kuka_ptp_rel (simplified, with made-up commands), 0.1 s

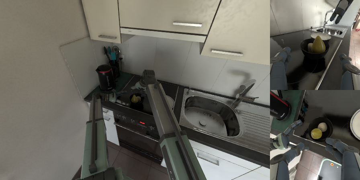R joints -34 101 232 10 -77 106, 642 275 176, 24 36 -90, 34 -90 -28, 58, tips 0 -38 145, 12 37 146, -12 37 146. L joints 41 77 207 75 -93 -14, 646 381 76, 56 -79 -25, -82 -58 0, 126, tips 0 75 145, 12 -74 147, -12 -74 147. Torso joints 672. Camera 38 35 748, 70 31 -64, 40 -92 0

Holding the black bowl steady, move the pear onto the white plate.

R: PTP_REL {A1 0.04, A2 -0.20, A3 0.9, A4 0.03, A5 0.18, A6 -0.07}
R: GRIP(60.8)
R: SET_index({index_x 0.0, index_y 1.6, index_z 0.0})
R: SET_middle({middle_x 0.0, middle_y 1.6, middle_z 0.0})
L: PTP_REL {A1 -0.52, A2 -0.31, A3 1.5, A4 0.06, A5 0.32, A6 -0.21}
